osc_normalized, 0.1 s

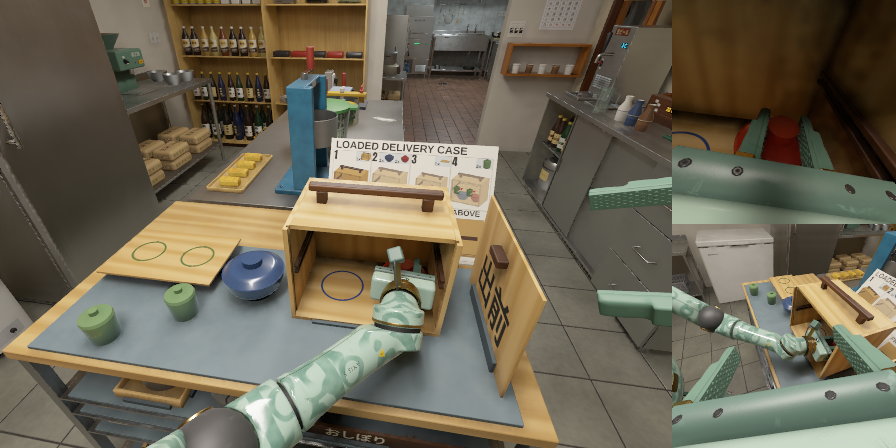R 420 -185 1202, 35 85 -40, 93 -27 25, 110. L 712 -53 923, 98 -11 -19, -11 -99 -1, 33. Base. Head 9 33. Camera 164 13 1370, 83 13 -55, 15 -99 0

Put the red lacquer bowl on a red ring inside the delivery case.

[0.000, 0.000, 0.000, 0.000, 0.000, 0.000, -1.00, 0.001, -0.001, -0.003, 0.000, 0.000, 0.000, 1.00, 0.000, 0.000, 0.000, 0.000, 0.000]
